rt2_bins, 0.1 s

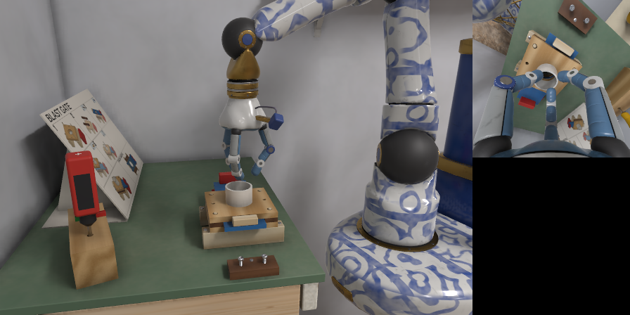R 357 -131 996, 0 -1 -100, 97 -24 0, 28, tips 0 -24 146, 17 10 146, -20 11 145. Base. Camera 639 493 1248, -37 -87 -31, -92 40 -1

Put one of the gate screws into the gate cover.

0 129 139 124 129 128 130 211 128 128 128 128 128 128 129 128 128 128 128 128
